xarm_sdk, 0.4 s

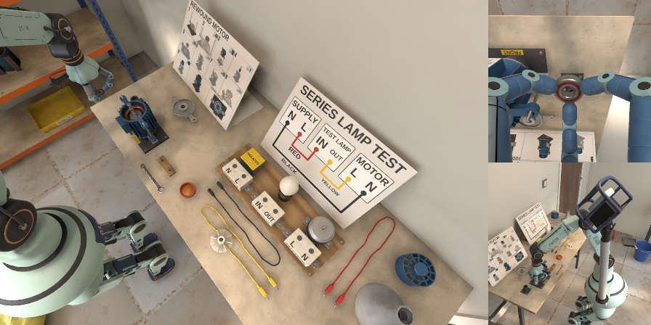R 336 314 158, 1 0 -100, 51 86 0, 28, tips 0 -24 133, 19 11 133, -18 11 133. Base. Camera 328 -475 865, 28 33 -90, 76 -65 0
arm.set_servo_cartesian([335.7, 314.0, 157.6, 179.8, 0.3, 149.7])
arm.set_gripper_position(169)
arm.move_thumb(0.0, -23.5, 132.7)
arm.move_index(18.8, 10.7, 132.5)
arm.move_middle(-18.5, 10.7, 132.9)
base.move(0.0, 0.0, 0.0)

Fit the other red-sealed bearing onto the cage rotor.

arm.set_servo_cartesian([368.4, 223.6, 195.3, 180.5, 0.4, 149.2])
arm.set_gripper_position(82)
arm.move_thumb(0.0, -13.5, 126.7)
arm.move_index(5.8, 3.7, 123.6)
arm.move_middle(-4.5, 2.7, 123.0)
